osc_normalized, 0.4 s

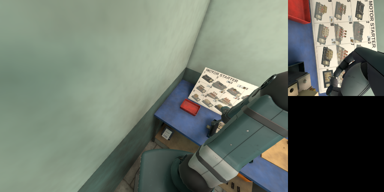R 417 -355 135, -3 -58 -82, 99 -13 5, 0, tips 19 35 107, 19 55 108, 7 44 67. Base. Camera 16 180 805, 62 6 -78, 9 -100 0

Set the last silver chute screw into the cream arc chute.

[-0.157, 0.193, -0.125, -0.154, -0.004, 0.099, 0.99, 0.000, 0.000, 0.000, 0.000, 0.000, 0.000, 0.000, 0.000, 0.000, 0.000, 0.000, 0.000]
